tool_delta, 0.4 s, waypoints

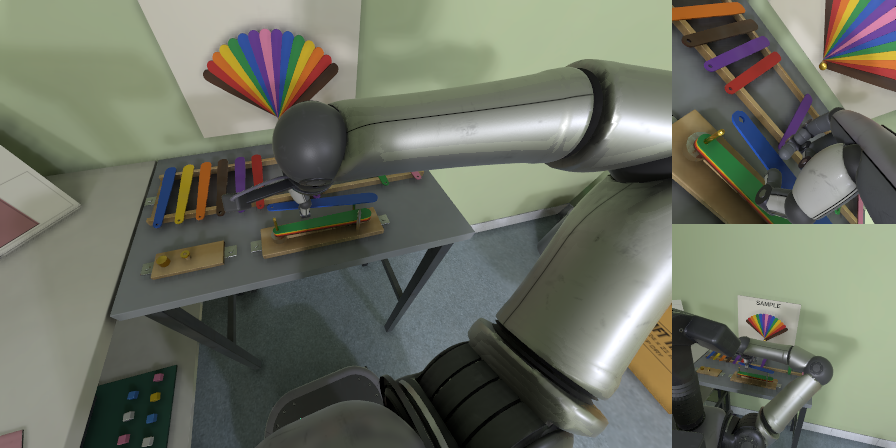R -56 301 275, 0 100 0, -25 0 97, 7, tips 15 25 91, 15 51 92, 6 38 52, -9 36 47. Base. Camera 390, 0 79 61, 100 0 0

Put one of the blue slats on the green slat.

R502499512489499490493t500505498i501495497m500499501r500500500 B500500500
